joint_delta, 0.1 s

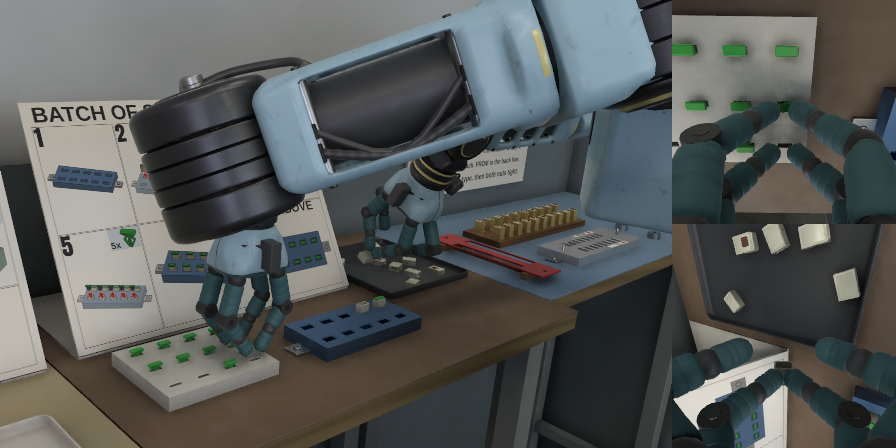R joints 42 60 -70 129 30 -81 -96, 440 -217 69, 47 -10 -88, -84 24 -48, 37, tips 19 -26 111, 19 27 111, -19 8 128, -19 -8 129. L joints 63 33 -83 96 -113 85 -43, 452 103 36, 0 1 -100, -28 -96 0, 5, tips 19 11 132, 19 -11 131, -19 -10 131, -19 10 131. Torso joints 738. Base. Camera 2 727 394, 46 -84 -27, -86 -50 8

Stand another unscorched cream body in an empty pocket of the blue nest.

R539429415522396428342499t500500500i500499499m500495498r500504498 L500500500500500500500501t500500500i500500500m500500500r500500500 B500500500
